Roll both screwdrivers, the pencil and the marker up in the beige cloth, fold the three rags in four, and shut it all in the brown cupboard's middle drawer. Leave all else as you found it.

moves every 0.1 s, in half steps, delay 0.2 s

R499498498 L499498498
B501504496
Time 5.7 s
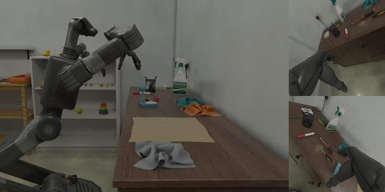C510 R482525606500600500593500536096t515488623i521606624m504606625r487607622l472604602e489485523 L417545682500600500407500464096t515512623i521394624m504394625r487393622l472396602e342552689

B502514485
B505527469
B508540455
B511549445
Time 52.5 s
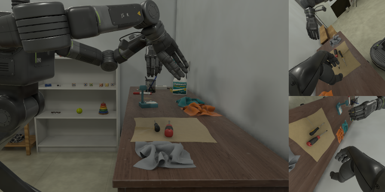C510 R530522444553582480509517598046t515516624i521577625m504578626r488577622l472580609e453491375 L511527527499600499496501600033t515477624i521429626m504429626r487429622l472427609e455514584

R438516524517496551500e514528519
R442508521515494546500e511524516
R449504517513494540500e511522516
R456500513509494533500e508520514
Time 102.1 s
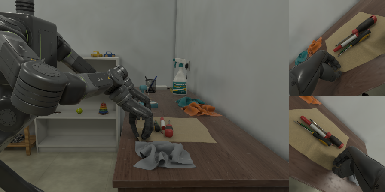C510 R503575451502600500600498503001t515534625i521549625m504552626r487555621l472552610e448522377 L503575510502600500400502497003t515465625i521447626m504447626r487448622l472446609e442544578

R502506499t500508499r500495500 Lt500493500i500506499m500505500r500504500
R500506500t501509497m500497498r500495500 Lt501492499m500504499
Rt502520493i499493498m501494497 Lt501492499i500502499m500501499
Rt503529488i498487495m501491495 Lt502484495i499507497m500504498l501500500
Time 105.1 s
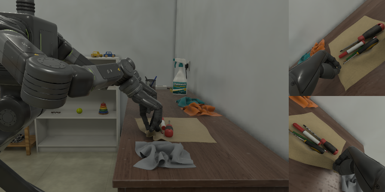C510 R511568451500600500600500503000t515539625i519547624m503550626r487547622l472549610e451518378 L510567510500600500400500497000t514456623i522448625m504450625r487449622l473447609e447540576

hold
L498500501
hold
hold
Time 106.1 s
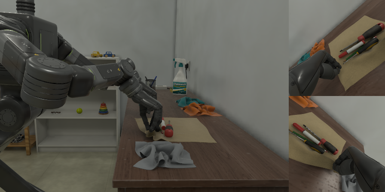C510 R511568451500600500600500503000t515539625i519547624m503550626r487547622l472549610e451518378 L509568510500600500400500497003t514462623i523445627m503444626r487444622l472441610e446541576

L486508494499500498500t500511500i499488499m501488500r500489499l501492499
L486510494t501504500i499495499m501495500r500496499l500493499
L488510495
L491510496l500497500
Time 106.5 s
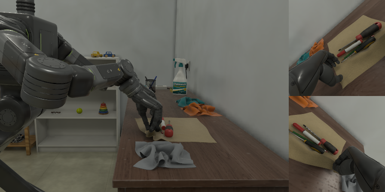C510 R511568451500600500600500503000t515539625i519547624m503550626r487547622l472549610e451518378 L507569509501600500400501497040t514481624i522425626m503427626r487427622l472427610e445542576

L491512496499500498500t500499501
L491512498t501499501i499501500
L491512498
L496506499
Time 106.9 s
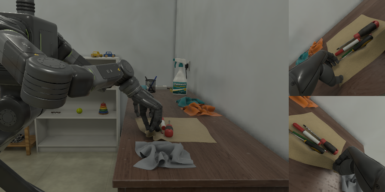C510 R511568451500600500600500503000t515539625i519547624m503550626r487547622l472549610e451518378 L505572508502600499400502497042t514482625i522425626m504425626r487425622l472423609e444544576

L498504499t500499500
L498500501
hold
hold
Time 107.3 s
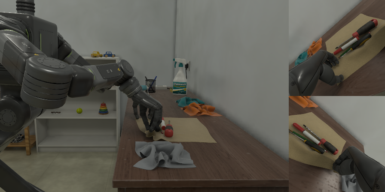C510 R511568451500600500600500503000t515539625i519547624m503550626r487547622l472549610e451518378 L505574508502600499400502497040t515481625i521426626m504425626r487425622l472423609e443544576

L498500501
L498502501
L498506501
L498506501
L499506502
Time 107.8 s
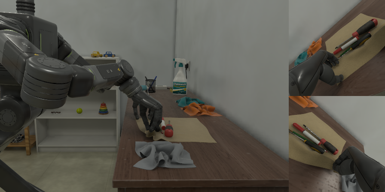C510 R511568451500600500600500503000t515539625i519547624m503550626r487547622l472549610e451518378 L505574508502600499400502497040t515481625i521426626m504425626r487425622l472423609e443544576

L499504502
L499506502
L499506502502500499500
hold
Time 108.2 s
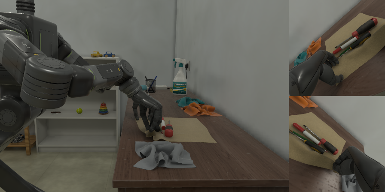C510 R511568451500600500600500503000t515539625i519547624m503550626r487547622l472549610e451518378 L505575508502600499400502497040t515481625i521426626m504425626r487425622l472423609e443545576

hold
Lt500497500i500505500m500504500r500503500l500502500
Lt500494500i500507500m500506500r500505500l500504500
Li500507500m500506500r500505500l500504500
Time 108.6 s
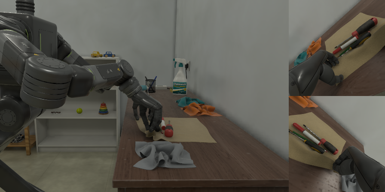C510 R511568451500600500600500503000t515539625i519547624m503550626r487547622l472549610e451518378 L505575508502600500400502497040t515481625i521426626m504426626r487425622l472423609e443545576

Li500508500m500506500r500505500l500505500
R501498502 Lt500494500i500507500m500506500r500505500l500505500
L499504502i500508499m500506499r500505500l500505500
Lt500493499i500508499m500506499r500505500l500505500
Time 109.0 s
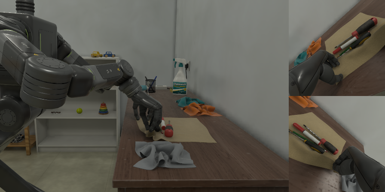C510 R511568451500600500600500503000t515539625i519547624m503550626r487547622l472549610e451518378 L505575508502600500400502497029t515478625i521435626m504433626r487432622l472429609e443545576

Lt500493500i500507500m500506500r500505500l500506500
Lt500494500i500505500r500505500l501506500
Lt500494500i500506500m500505500r500505500l501506500
L499506502t500493499i500506499m500506499r500506500l500506500
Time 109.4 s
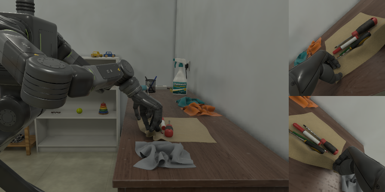C510 R511568451500600500600500503000t515539625i519547624m503550626r487547622l472549610e451518378 L505575508502600500400502497015t515472625i521444626m504440626r487438622l472436609e443545576

Lt500492499i500506499m500506499r500506500l500506500
Li500505499m500506500r500506500l500506500
Lt500494500m500506500r500506500l500506500
Lt500495500m500506500r500506500l500506500
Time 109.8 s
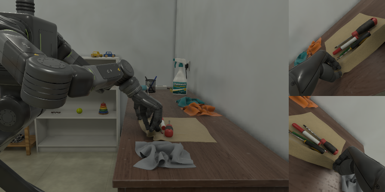C510 R511568451500600500600500503000t514539625i519547624m503550626r487547622l472549610e451518378 L505575508502600500400502497003t515466624i521451625m504446625r487445622l472443610e443545576

Lt500494500m500506500r500505500l500505500
Lt500493499
Lt500492499
Lt500492499
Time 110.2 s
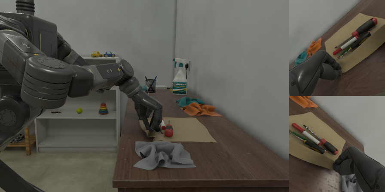C510 R511568451500600500600500503000t514539625i519547624m503550626r487547622l472549610e451518378 L505575507502600500400502497000t515463625i521452625m503452626r487452622l472450610e443545576

Lt500492499m501501499
L499506502t500492499i500501500
Lt501486495i499507498m501504498
L499504504t502476489i498513494m501506496
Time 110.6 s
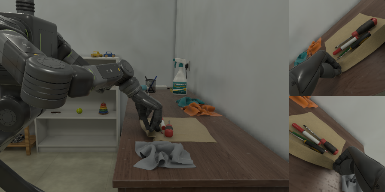C510 R511568451500600500600500503000t514539625i519547624m503550626r487547622l472549610e451518378 L505575507502600500400502497000t515460626i521450625m504453626r487453622l472451610e443545576

Lt504470484i498518492m501508495
L499504504
Lt505471486
R498498501 L501506502
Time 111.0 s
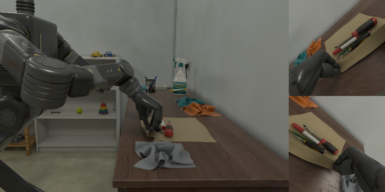C510 R511568451500600500600500503000t514539625i519547624m503550626r487547622l472549610e451518378 L505575508502600500400502497000t515457624i520451625m506454625r487453622l472451610e443545576

L502506501
L503506503
L503504503
L503504503
